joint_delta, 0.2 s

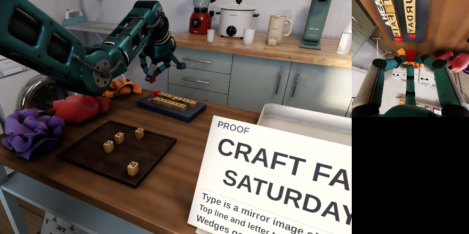R joints -3 44 71 -2 -70 -128, 705 100 129, 23 49 -84, -81 57 11, 18, tips 0 -20 153, 17 10 153, -10 6 149. Torso joints 689. Base. Camera 1 -355 406, 79 39 -47, 45 -89 2

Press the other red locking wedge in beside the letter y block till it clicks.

R502522451535538460486t500506498i492495497m500499500 B500500500
